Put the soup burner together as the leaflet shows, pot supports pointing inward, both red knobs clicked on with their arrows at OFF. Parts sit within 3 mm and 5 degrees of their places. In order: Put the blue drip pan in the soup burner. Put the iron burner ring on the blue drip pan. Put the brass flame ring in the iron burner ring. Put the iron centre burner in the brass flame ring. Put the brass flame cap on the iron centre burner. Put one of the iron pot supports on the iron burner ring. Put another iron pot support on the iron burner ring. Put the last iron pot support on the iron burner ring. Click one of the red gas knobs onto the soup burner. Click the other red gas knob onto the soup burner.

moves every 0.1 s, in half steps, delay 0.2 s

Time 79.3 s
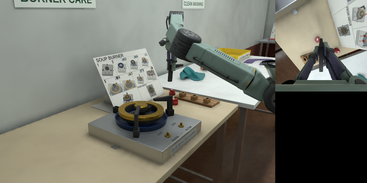C518 R542568563495600499459499591011e543528479

R402502408501554497500
R401504406499556498500
R406502410499554498500
R401502406499554498500e486528440
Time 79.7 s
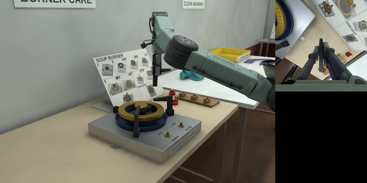C518 R521568544497600501497499600011e536532459

R401502406499552498500
R403504410499548498500
R404506411497544499500e505494459
R406512410497540499500e507492462
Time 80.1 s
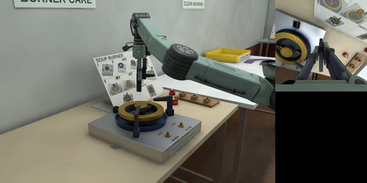C518 R501569524499600501535499594011e533537446

R416518418498532501500
R430528433500524500500
R457530461500516500500
R479528482
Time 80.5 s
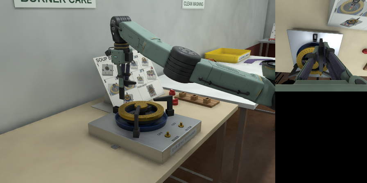C518 R482573507501600500558500582011e533538438

R496516498
R500504500
hold
hold
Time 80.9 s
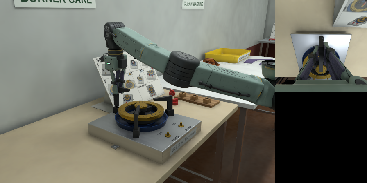C518 R477578503501600500562500578011e533541436

hold
R500498500500502500500
R502504499
R503508501
R503510501
R501510502
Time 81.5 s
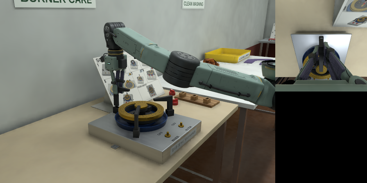C518 R478578503501600500563500578011e533541436

R500510500
R500510500
R500512500
R500510500
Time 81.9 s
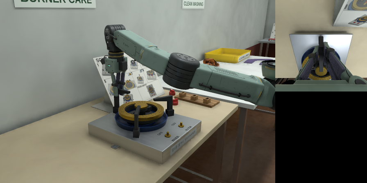C518 R478581503501600500563500578011e532543435

R500510500
R500510500
R500510500
R500510500
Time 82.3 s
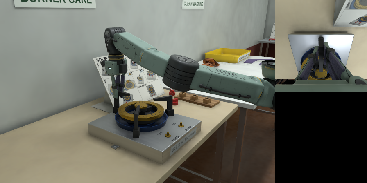C518 R478583503501600500563500578011e532543434

R500510500
R500510500
R500508500
hold
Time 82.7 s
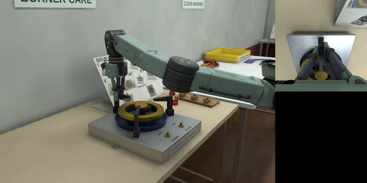C518 R478585503501600500563500578011e532545434

hold
R500502500500500500513
hold
hold
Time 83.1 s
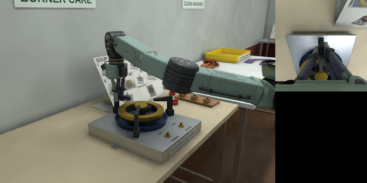C518 R478586503500600500563500578011e532545434

hold
hold
hold
hold
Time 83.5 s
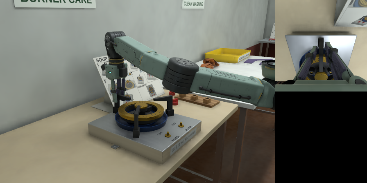C518 R478587503500600500563500578024e532545434

hold
R500484500
R501462502
R504428507500502500500
R512404516500504500500
R533410545500506500500
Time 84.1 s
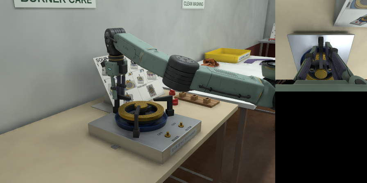C518 R478579503501600500563500578025e533541436

R553438573500510500500
R567474592498512501500
R576500601500514500500
R576520601500514500500
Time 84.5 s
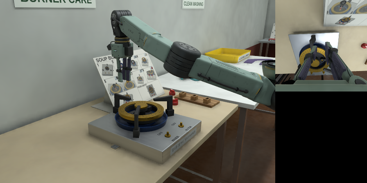C518 R486565514500600500567500574025e534535442

R572528599500514500500
R572532599500514500500
R575534600502516499500
R575534600502518499500
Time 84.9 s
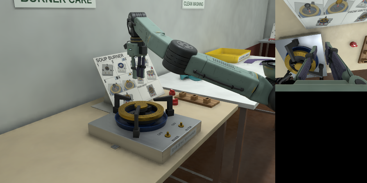C518 R502569535500600499574501567025e534535454

R571532597500518500500
R572532599500516500500
R573534598502516499500
R572534596502516499500
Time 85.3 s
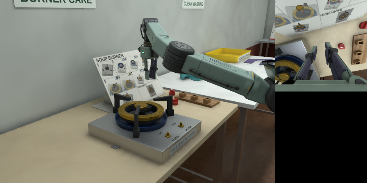C518 R517576555500600499582500557025e536537468

R573532598503516501500
R575534600501516502500
R572538599501514502500
R570544596500514500500
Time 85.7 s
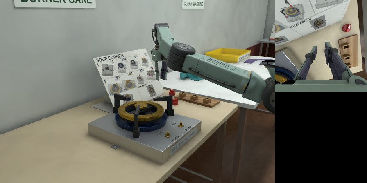C518 R533583576500600500588500548025e541541486

R566550591502512499500
R556558574503510501500
R543562558503508501500
R522552531
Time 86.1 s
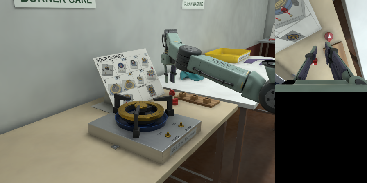C518 R547593595501600499592500539025e552545505

R507536515
R499520503
hold
hold
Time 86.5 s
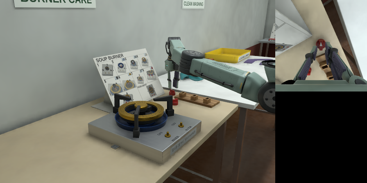C518 R552603601500600500593500537024e557551512

hold
R500512500
R498526501500498500500
R497530499
R497524499
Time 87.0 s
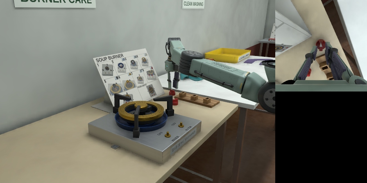C518 R552604601500600500593500537025e556552511

R500512500
hold
hold
hold
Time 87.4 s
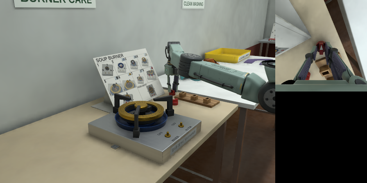C518 R551609601500600500593500538024e556554511

R500500500500498500475
hold
hold
hold
hold
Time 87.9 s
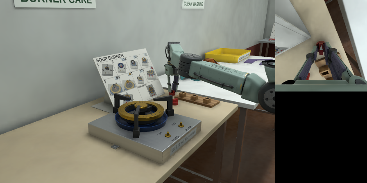C518 R552609601500600500592500538017e556554511

hold
hold
hold
hold
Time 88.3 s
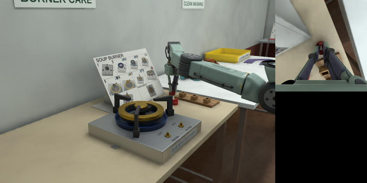C518 R552609601500600500592500538011e556554511

hold
R500484500
R500466493
R503444467500498500500
R505434433500494500500e451470437
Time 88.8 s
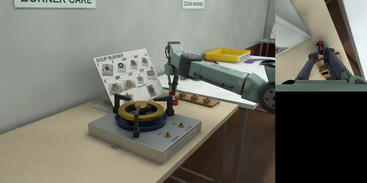C518 R551608601500600500592500538011e556554511

R507442399500490500500
R509458376499488498500
R510474366496488498500
R512480365496486498500
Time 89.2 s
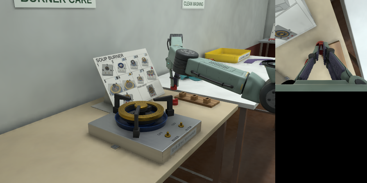C518 R553595585499600501590500543011e543546492

R510486362496484498500
R505488362498484497500
R501488362498482497500
R496488363497482499500
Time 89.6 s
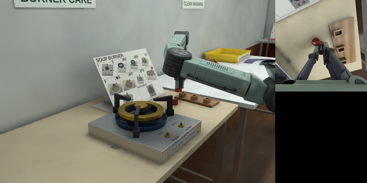C518 R554591561499600501586500551011e535544473

R493488361497482499500
R490488364496482498500e505504369
R485488363498482497500e515512366
R480488364499482498500e530506363
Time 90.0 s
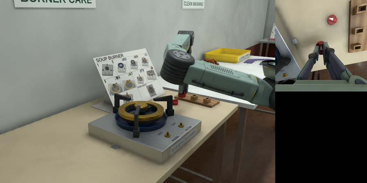C518 R554589532499600501579500561011e532542445

R476488361497482499500e551482352
R474488361497484499500e564486358
R471492364497486499500e575494363
R472498369499488498500e588494376
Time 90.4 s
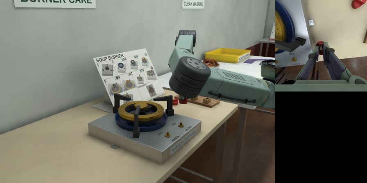C518 R550586504499600501571500571011e538542416

R474506379499490498500e586506392
R478516398499492498500e579506412
R485526434497494499500e559492447
R492528469e532488475
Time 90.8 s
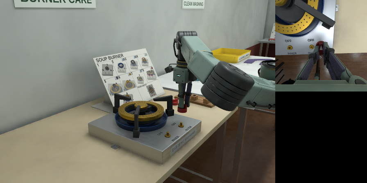C518 R544585477500600501564500577011e554542389

R499518491
R499506498
hold
hold
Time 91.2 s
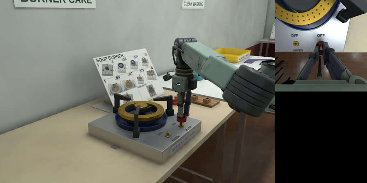C518 R542590469500600499562500578011e562541381

hold
R500504500
R500510500
R498512501
R500512500
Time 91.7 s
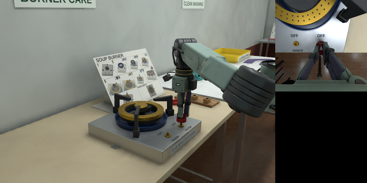C518 R542591468500600500562500578011e562541381

R500512500
R500512500
R500512500
R500512500
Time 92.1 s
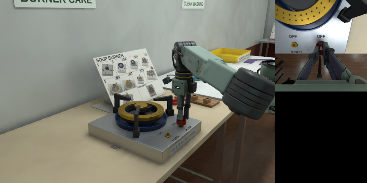C518 R541594469500600500562500578011e562543381

R500512500
R500512500
R500518500
R500522500
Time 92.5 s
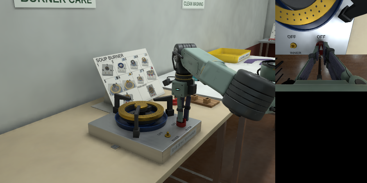C518 R542595468500600500562500578011e562543381

R498500501
hold
hold
hold
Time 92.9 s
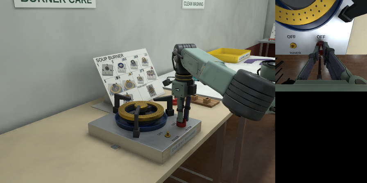C518 R542595469500600500562500578011e562543381

hold
hold
R500498500
R500496500
hold
hold
hold
R500500500
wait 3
R500500500500500500514
hold
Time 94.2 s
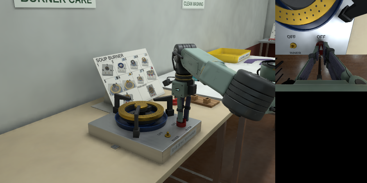C518 R542595469500600500562500578011e562543381

hold
hold
hold
hold
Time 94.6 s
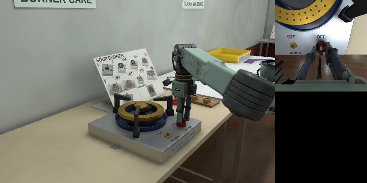C518 R542595469500600500562500578025e562543381

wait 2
R500480500
R503460508500498500500
R513452546500490500500
R525460588500480500500
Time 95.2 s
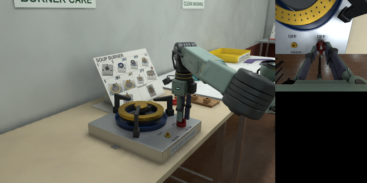C518 R542593469500600500562500578025e562543381

R533480616500468500500e434448598
R537500626502460499500e420482614
R533512631502454499500e416506626
R528518634502450499500e423514636
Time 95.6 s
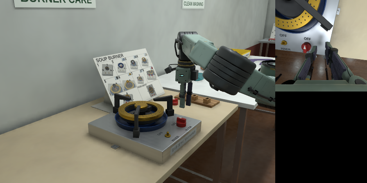C518 R547586487500600499548501588025e554533395

R521518635502448499500e439510640
R514516638503446501500e450518642
R502518638501446502500e464520641
R495520638501446502500e481510639
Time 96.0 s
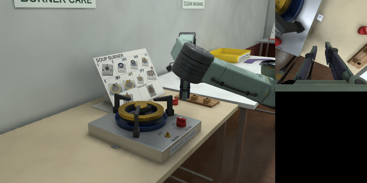C518 R553589515501600499514500599025e538533423

R486522639503450501500
R482524632503456501500
R482532618503464501500
R486540594501472502500
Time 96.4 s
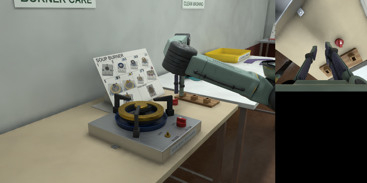C518 R551593544501600499477501597025e534535452

R490542559502484503500
R493536526504492502500
R496522505
R497508499
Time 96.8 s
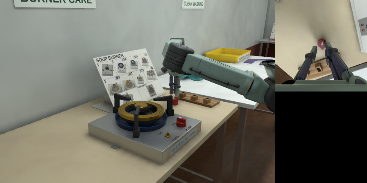C518 R550600561500600499461501592025e536538471

R498502501500500500500
hold
hold
R502516499
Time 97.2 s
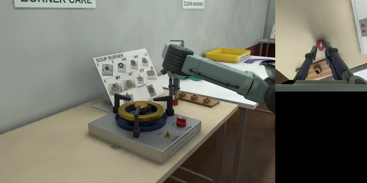C518 R549602561500600500460500592025e536540471

R502530499
R500534500
R498526501
R500514500
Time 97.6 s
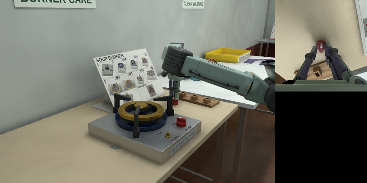C518 R549606561500600500460500592025e535541472

hold
hold
R500500500500500500475
hold
hold
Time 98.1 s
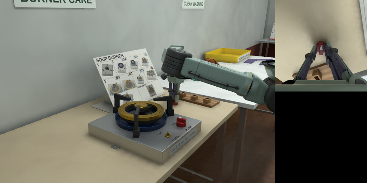C518 R549609561500600500460500592025e535543472

hold
hold
hold
hold
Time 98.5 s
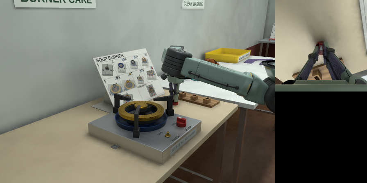C518 R549609561500600500460500592011e535543472

hold
hold
hold
R501484497
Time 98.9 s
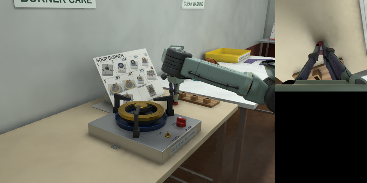C518 R549609561500600500460500592011e535543472

R501470487
R505460452500506500500
R511458413500514500500
R516458383500522500500e490480390
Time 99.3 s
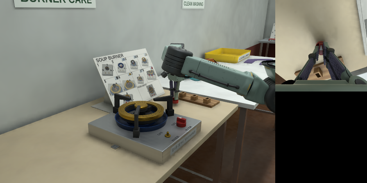C518 R549605559500600500461500592011e535541471

R517464373499528498500
R517468369497534499500
R514468364497536499500
R505468362497540499500
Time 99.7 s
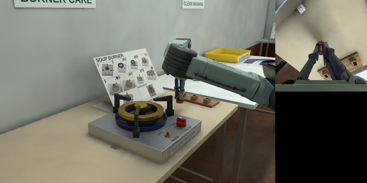C518 R552597535499600502477498597011e533537449

R497470365496540498500e526522368
R485470368496542498500e532534371
R474470368497542499500e542540375
R462470372497542499500e561516379
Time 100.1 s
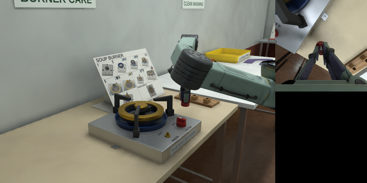C518 R553590507499600501505499600011e537538421

R454470371497544499500e584492378
R445470379497540499500e586488396
R436474380497538499500e587488412
R429482379498536501500e591482424
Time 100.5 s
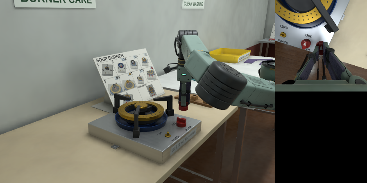C518 R545584481500600501535499594011e550542395

R432496384498532501500e578496437
R443522401498526501500e562506452
R454546423498520501500e547508466
R473548458498512501500e525512480
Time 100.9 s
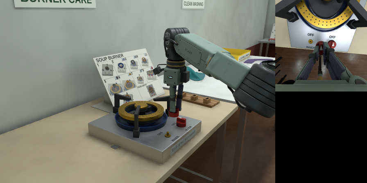C518 R531581457500600501556499583011e567540378

R489538483e508514490
R499522498500502500500
hold
R500500500
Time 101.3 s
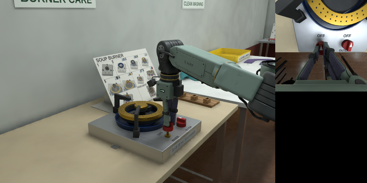C518 R526591449500600500562500578011e573543373

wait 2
R500504500
R498510501
R498512501
R500512500500502500500
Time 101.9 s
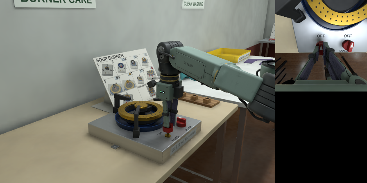C518 R526591449500600500562500578011e573543373

R500512500
R500514500
R500512500
R500512500
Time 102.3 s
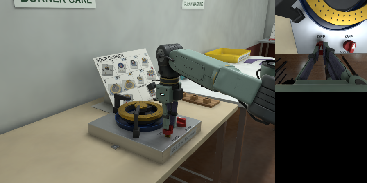C518 R526594449501600500563500578011e573545373

R500512500
R500512500
R498518501
R498522501500500500500
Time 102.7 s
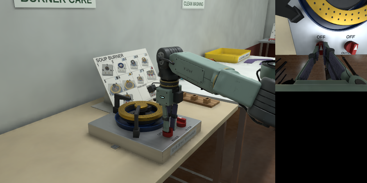C518 R526595449500600500563500578011e573545372

R498502501
hold
hold
hold
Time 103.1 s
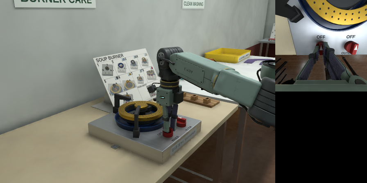C518 R526596449500600500563500578011e573545372

hold
hold
R497498499
R497496499
hold
hold
hold
R500500500
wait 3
